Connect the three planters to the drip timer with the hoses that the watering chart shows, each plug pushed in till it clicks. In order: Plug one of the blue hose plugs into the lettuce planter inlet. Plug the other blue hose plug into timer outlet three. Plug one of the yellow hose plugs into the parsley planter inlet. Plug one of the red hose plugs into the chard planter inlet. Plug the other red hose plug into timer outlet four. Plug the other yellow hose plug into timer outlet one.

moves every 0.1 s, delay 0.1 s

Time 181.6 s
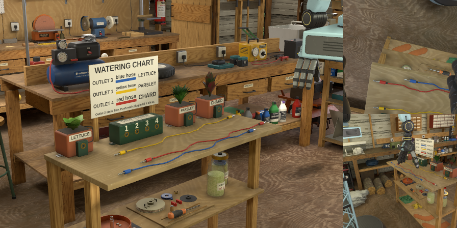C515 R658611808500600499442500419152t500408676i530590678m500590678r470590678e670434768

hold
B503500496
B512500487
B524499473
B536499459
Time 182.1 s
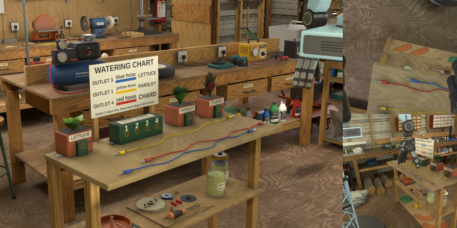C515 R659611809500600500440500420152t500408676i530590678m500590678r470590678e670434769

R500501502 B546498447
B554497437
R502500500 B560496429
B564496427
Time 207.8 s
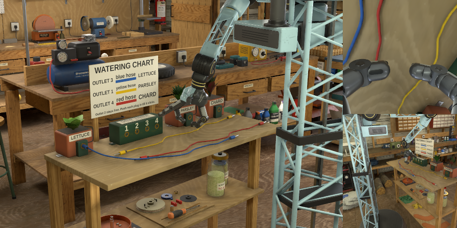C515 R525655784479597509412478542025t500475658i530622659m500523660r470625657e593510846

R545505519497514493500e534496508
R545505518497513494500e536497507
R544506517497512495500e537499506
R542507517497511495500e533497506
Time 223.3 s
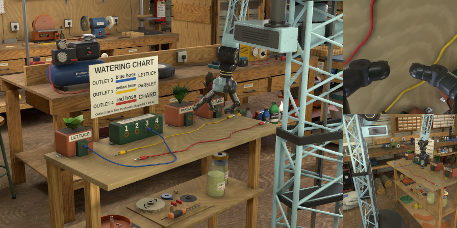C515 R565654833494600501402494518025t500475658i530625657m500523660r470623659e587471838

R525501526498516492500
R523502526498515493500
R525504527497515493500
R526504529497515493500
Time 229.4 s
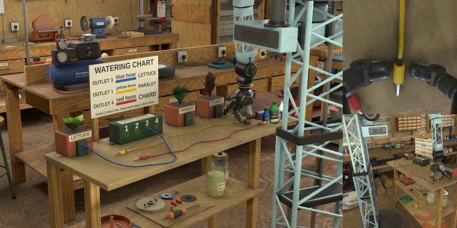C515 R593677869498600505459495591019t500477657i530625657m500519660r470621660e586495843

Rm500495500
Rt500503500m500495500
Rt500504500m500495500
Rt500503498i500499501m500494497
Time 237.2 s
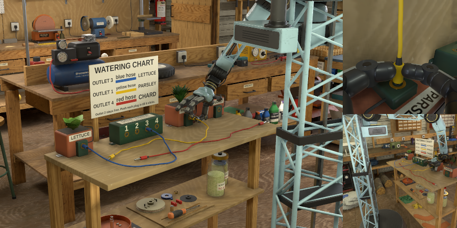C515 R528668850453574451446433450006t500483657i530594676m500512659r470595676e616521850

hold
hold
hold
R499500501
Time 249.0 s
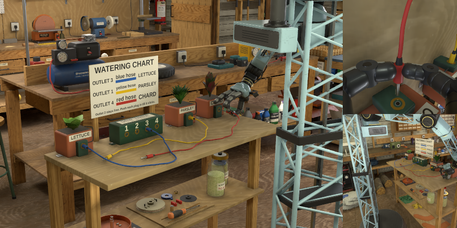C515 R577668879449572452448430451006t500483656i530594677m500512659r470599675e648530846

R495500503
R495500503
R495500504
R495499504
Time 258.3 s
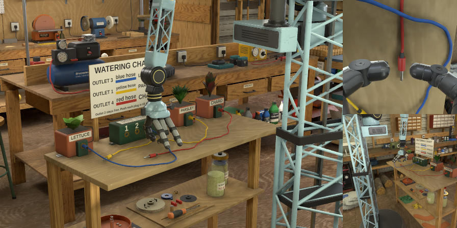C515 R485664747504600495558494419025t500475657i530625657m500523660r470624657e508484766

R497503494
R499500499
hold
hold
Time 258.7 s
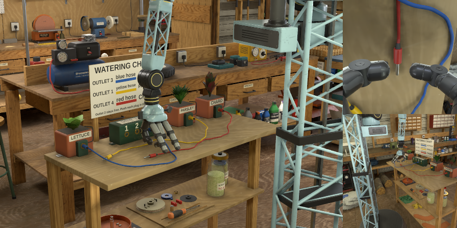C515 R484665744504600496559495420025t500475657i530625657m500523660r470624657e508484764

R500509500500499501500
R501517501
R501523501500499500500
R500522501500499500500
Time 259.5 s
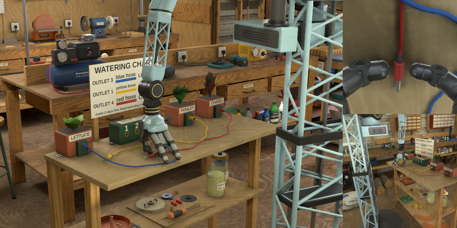C515 R484677745503600496561495421025t500475657i530625657m500523660r470624657e505496762

hold
Rt500500501
hold
Rt500503500m500497500
Rt500505500m500495500
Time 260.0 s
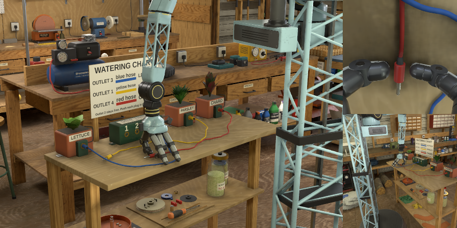C515 R484677745503600496561495421025t500475658i530625657m500523660r470624657e505496762

hold
Rt500504500m500495500
Rm500495500
Rt500503500m500495500
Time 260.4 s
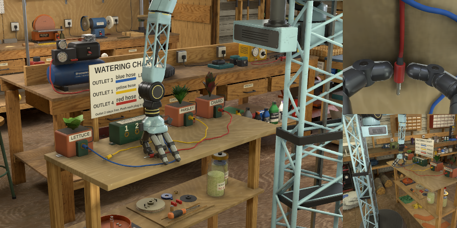C515 R484677745503600496561495421014t500480658i530625657m500517660r470624657e505496762

Rt500503500m500495500
Rt500502499i500499501m500495498r500500501
Rt500510494i500494505m500483489r500496504
Rt500517489i500493506m500473480r500493506
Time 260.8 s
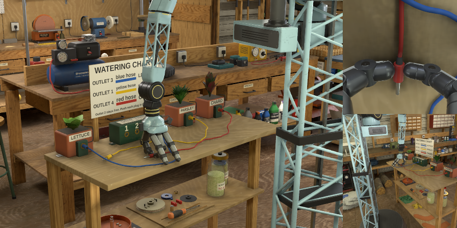C515 R484677745503600496561495421010t500481658i530624657m500514660r470625657e505496762

R500497500t500519487i500492506m500470477r500493506
R500492500t500520488i500492506m500470479r500492506
R501486502500501500500i500492506m500470479r500492506
R502480504499503500500i500492505r500492506
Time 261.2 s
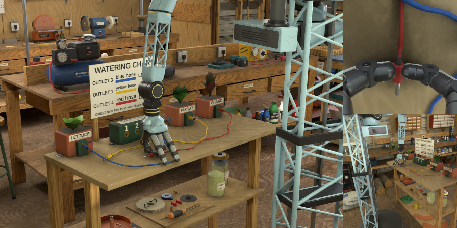C515 R484676745503600496561495421006t500483656i530614665m500512659r470615665e505493762

R503473509498507499500i500492505r500492505
R505466515497511498500i500492505m500469478r500492505
R506466519496515497500i500492505r500493504
R508473521495517497500i500492505r500493504
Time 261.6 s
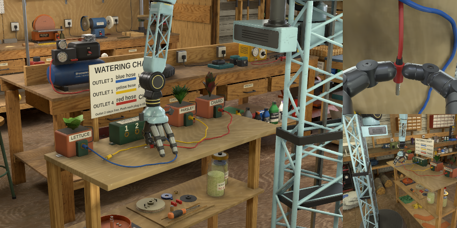C515 R485664749504600493551492414006t500483657i530605671m500512659r470606671e512483773

R508482521494518497500i500493504r500494503
R507488522494518498500
R507491522494519498500i500498501r500496502
R509494521494519498500
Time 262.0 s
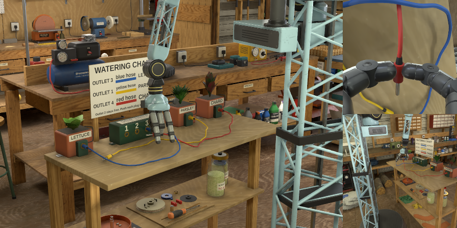C515 R488657757504599485528485405006t500483657i530597676m500512659r470599675e522480791

R509496521494519499500
R508498521494518499500
R508499521494518500500
R508500521494519500500
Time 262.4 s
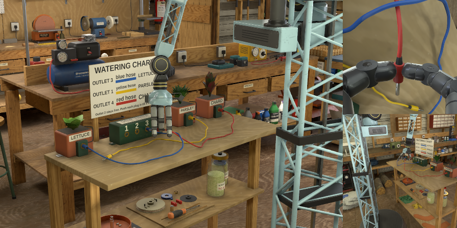C515 R492655765501597477502477403006t500483657i530597676m500512659r470597676e532482806

R509500521494519501500
R508500521494519501500
R509501521494518502500
R509502522494518502500
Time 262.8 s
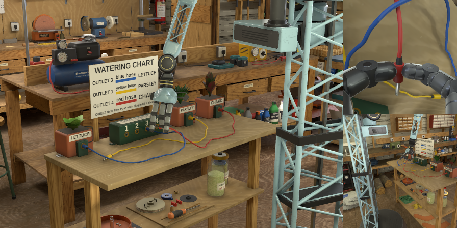C515 R495655773492595470476469408006t500483657i530597676m500512659r470597676e544485819

R510503523494518502500
R510504523495519502500
R510506524495519503500
R511508525495519504500
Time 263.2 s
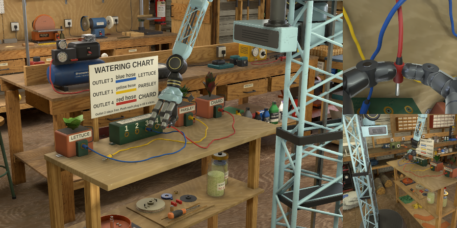C515 R498657782481592467454462420006t500483657i530597676m500512659r470597676e558490830

R511513529495518504500
R510519534496517504500
R503521535497513503500
R495518531498508502500
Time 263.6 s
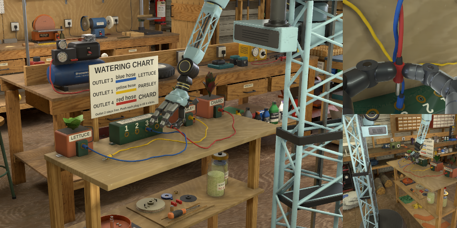C515 R502663794469589467438455436006t500483657i530597676m500512659r470597676e575501840

R488512524499504501500
R487508517
R491504510
R496502504
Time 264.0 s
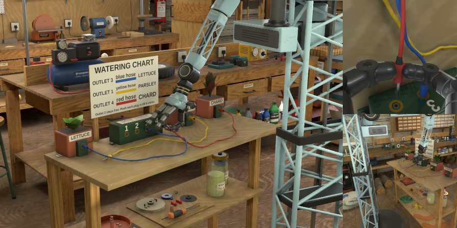C515 R498668803466588468436453440006t500483657i530597676m500512659r470597676e579508842

hold
hold
hold
Ri500516490m500469477r500515491
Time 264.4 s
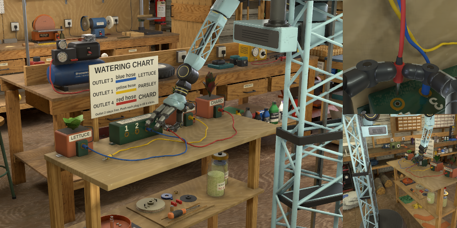C515 R497668804466588468436453440006t500483657i530597676m500512659r470597676e579508842

Ri500520488r500520488
Ri500519487r500519487
Ri500516487r500517486
Ri500508493
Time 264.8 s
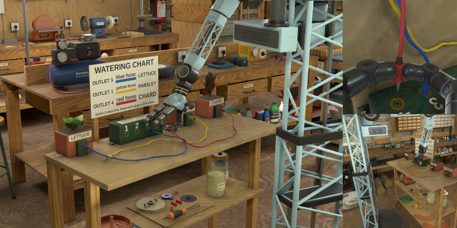C515 R497668804466588468436453440006t500483657i530617663m500512659r470619662e579508842

hold
Ri500507494r500503498
hold
hold
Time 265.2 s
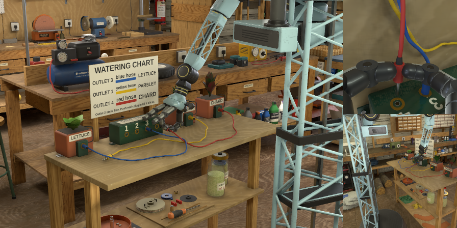C515 R497668804466588468436453440006t500483657i530625657m500512659r470627655e579508842

R499499501
R497500502
R496500503
R496500504
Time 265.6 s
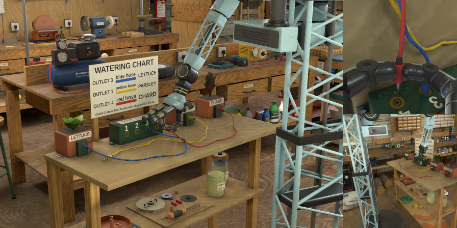C515 R496668805466588468436453440006t500483657i530626655m500512659r470626655e579508842

R496500504
R496500504
R495501504
R495500505
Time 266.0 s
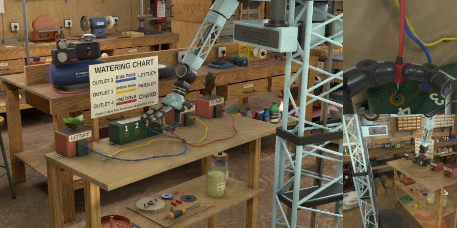C515 R494668807466588468436453440006t500483657i530626655m500512659r470626655e578509842

R496500504
R496500504
R496500504
R496500504
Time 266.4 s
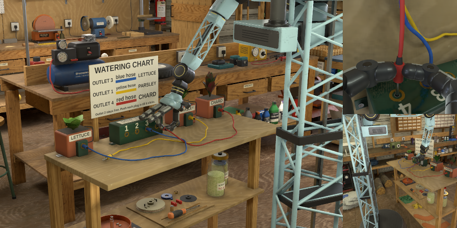C515 R493668808466588468436453440006t500483657i530626655m500512659r470626656e578510842

hold
hold
hold
R497499503
R495499506
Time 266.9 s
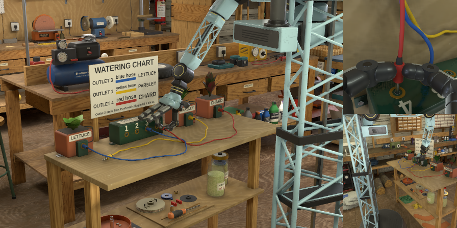C515 R492668809466588468436453440006t500483657i530626655m500512659r470626656e578510842

R494500507
R493500507
R492500509
R491500509
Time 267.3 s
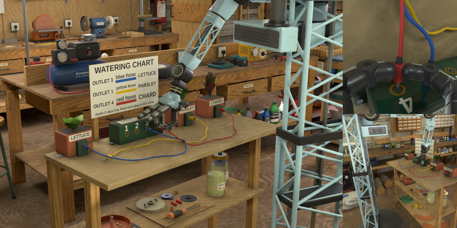C515 R490668811466588468436453440006t500483657i530626655m500512659r470626656e578511842

R492500508
R491499510
R489500511
R488500512
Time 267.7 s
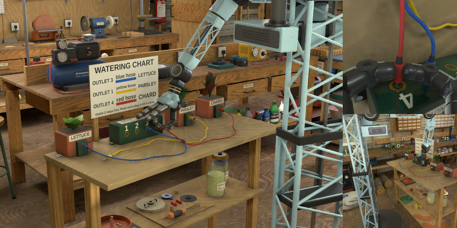C515 R490668812466588468435453440006t500483657i530626655m500512659r470626656e578512842

R489500511
hold
hold
R499500501
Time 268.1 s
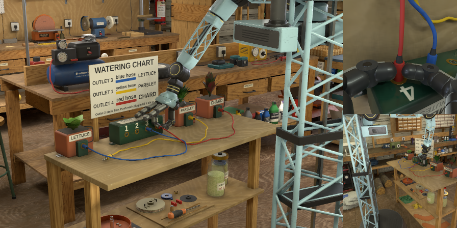C515 R488668814466588468436453440006t500483657i530626655m500512659r470626656e578513842

R501500498
R502500498
hold
hold
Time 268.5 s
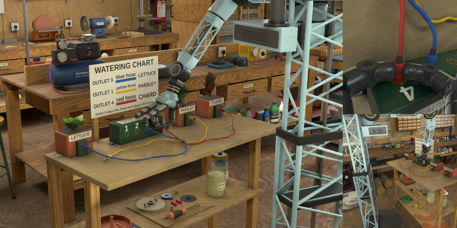C515 R488668814466588468436453440006t500483657i530626655m500512659r470626656e578512842

Rt500510495m500483490
R501501499t500500499m500499500
R500501499t500499500m500500501
Rm500500499
Rt500499500m500500499
Rt500499500m500501500
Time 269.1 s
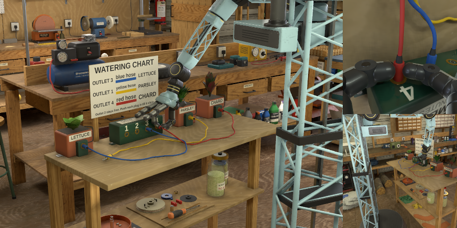C515 R488668814466588468436453440010t500481657i530626655m500514659r470626656e578512842

Rt500495500m500505500
Rt500490501i500499501m500510500r500499501
Rm500510500
Rt500496501m500505501
Rt500501501i500499501
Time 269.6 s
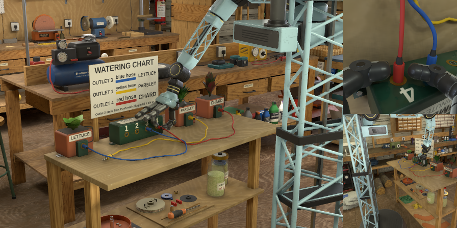C515 R488668813466588468436453440027t500473657i530626656m500524660r470626656e578512842

Rt500502500m500499500
Rm500499500
R503495500
R507488501
R508482496501497500500e501478500
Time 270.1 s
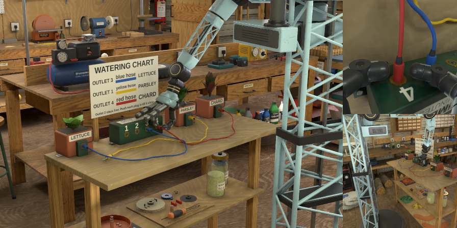C515 R489666813466588468436453440025t500475657i530625657m500523660r470625656e579510842

R505479488501492499500e492475496
R499481477502486498500e479476490
R493484471503483497500e471481486
R490488468504482497500
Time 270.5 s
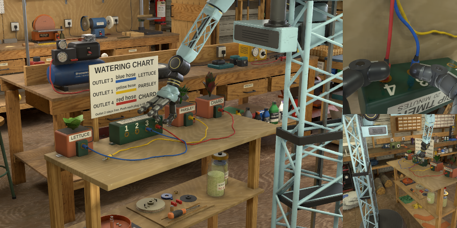C515 R490659806473590466446456428025t500475657i530625657m500523660r470625656e573501839

R488490468504481497500
R486492469504480497500
R485494471504480497500
R483495473504480498500
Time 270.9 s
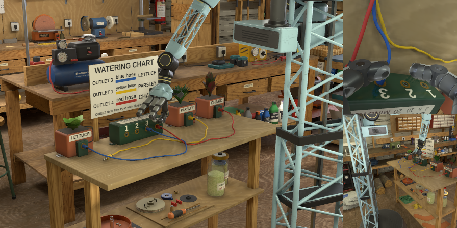C515 R485656795484592465463462415025t500475657i530625657m500523660r470625656e562497833

R483496475504480498500
R482497476504481499500
R482497477504481499500
R481498478505481499500
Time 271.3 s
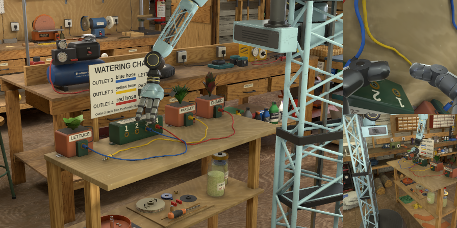C515 R478654784496595468491468406025t500475657i530625657m500523660r470625656e547495823

R481499479505480500500
R480499479505480500500
R481499480505480500500
R481499480505481501500
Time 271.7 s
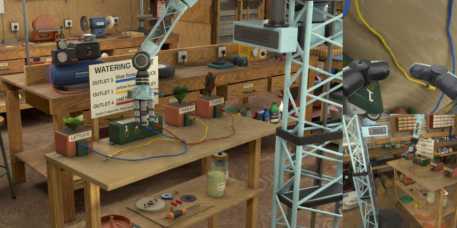C515 R470654776505597475518474405025t500475657i530625657m500523660r470625656e536496813

R481499480505481502500
R481500480504481502500
R481500480504481502500
R481501480504481502500
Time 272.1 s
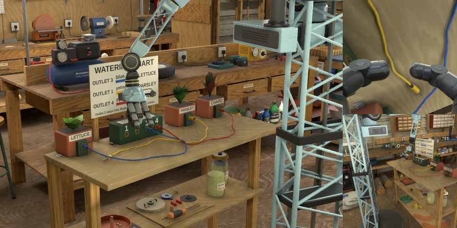C515 R462654768508598482543480412025t500475657i530625657m500523660r470625656e527498804

R481501479504482502500
R482502480504482502500
R482503480504483503500
R482503480503483503500
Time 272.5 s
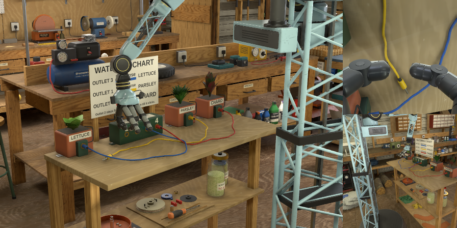C515 R454655761509599489565486425025t500475657i530625657m500523660r470625656e520500794

R482504479503483503500
R481507478503484503500
R480510476503485503500
R480514474502486503500
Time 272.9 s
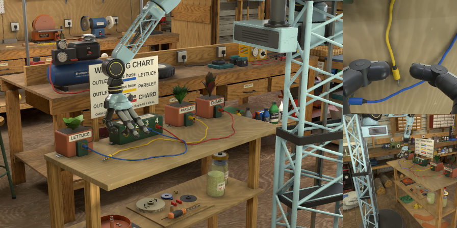C515 R446658752508600495581491442025t500475657i530625657m500523660r470625656e514504785

R481517473502488503500
R484518476501490503500
R487513482501493502500
R493508490501496502500
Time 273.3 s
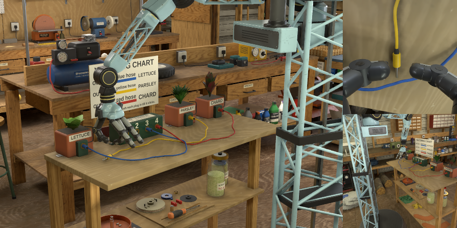C515 R439664742506600498589494454025t500475657i530625657m500523660r470625656e510512776

R497503496
hold
hold
hold
R501508501
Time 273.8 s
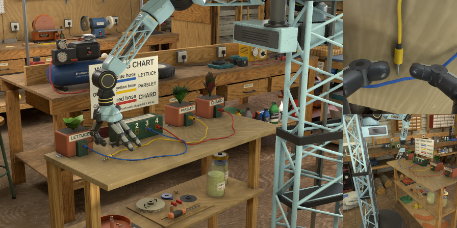C515 R438665741504600498589495456025t500475657i530625657m500523660r470625656e509512775

R501517501499499500500
R502523501
R501523501500499500500
R501520500
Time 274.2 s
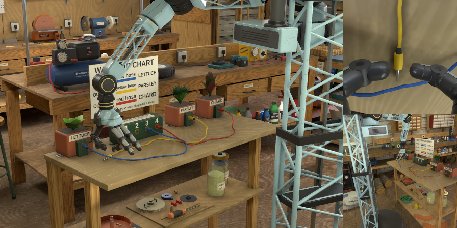C515 R439672742505600497590495456025t500475657i530625657m500523660r470625656e509520774

R501516499
R500509500
hold
hold
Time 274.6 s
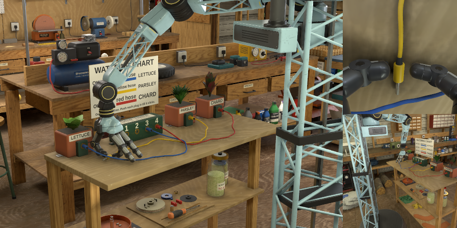C515 R439678742505600498590495457025t500475657i530625657m500523660r470625656e509524773

hold
hold
Rt500502501m500496500
Rt500504501m500495500
Rt500504500m500495500
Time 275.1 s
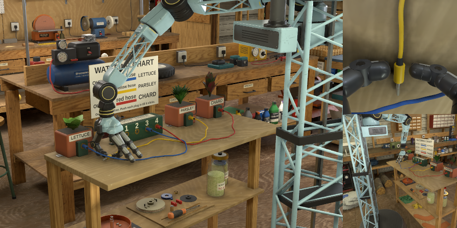C515 R439677742504600498590495457021t500476658i530625657m500520660r470625656e509523773

Rt500504500m500495500
Rt500504500m500495500
Rm500495500
Rt500504500m500495500
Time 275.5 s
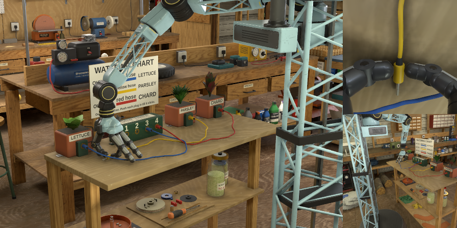C515 R439677742504600498590495457011t500480658i530625657m500515660r470625656e509523773

Rt500503498i500499501m500494497r500499501
Rt500510493i500496503m500482489r500496504
Rt500518487i500493506m500472479r500492507
R502497502t500519486i500493506m500470477r500491507
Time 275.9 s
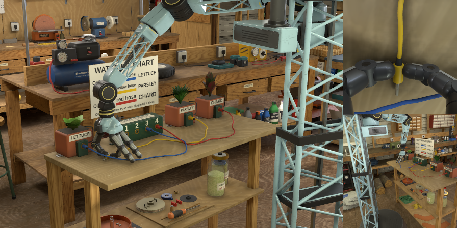C515 R439677742504600498590495457007t500482657i530621660m500512659r470622660e509523773

R504493505t500521487i500492506m500469478r500492506
R508490510t500520488i500492506r500492506e504490513
R514489513i500492506r500492505
R518485516499504499500i500492505r500492505
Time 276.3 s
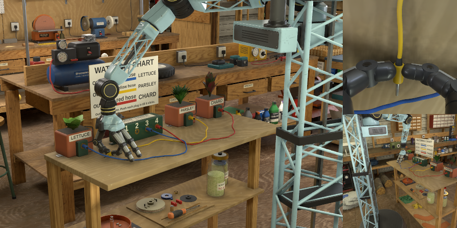C515 R442674745504600498590495457006t500483657i530612667m500512659r470611668e510519777

R520478517499509498500r500492505
R519474515499514497500r500492505
R516474512498517497500i500495503r500493504
R513479510498519497500i500494503
